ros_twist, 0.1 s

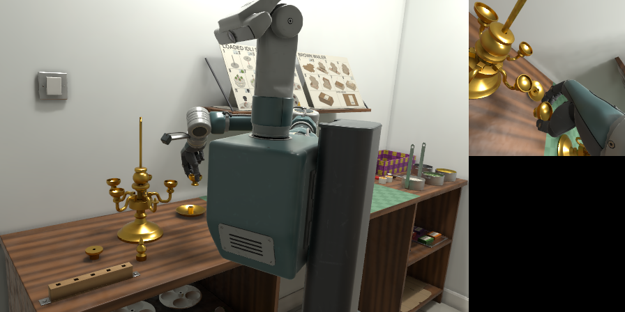R 484 -368 204, -12 -21 -97, 84 -54 1, 36, tips 15 19 124, 24 69 125, 6 73 124, -10 43 56, -22 42 51. Base. Camera -235 632 534, 48 -85 -21, -86 -50 5

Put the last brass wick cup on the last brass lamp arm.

twist: {linear: {x: 0.036, y: 0.232, z: 0.029}, angular: {x: 0.00, y: -0.01, z: 0.29}}
gripper: {position: 0.022}
thumb: {thumb_x: 0.000, thumb_y: 0.000, thumb_z: 0.000}
index: {index_x: 0.000, index_y: 0.000, index_z: 0.000}
middle: {middle_x: 0.000, middle_y: 0.000, middle_z: 0.000}
ring: {ring_x: 0.000, ring_y: 0.000, ring_z: 0.000}
little: {little_x: 0.000, little_y: 0.000, little_z: 0.000}
cmd_vel: {linear: {x: 0.000, y: 0.000}, angular: {z: 0.00}}
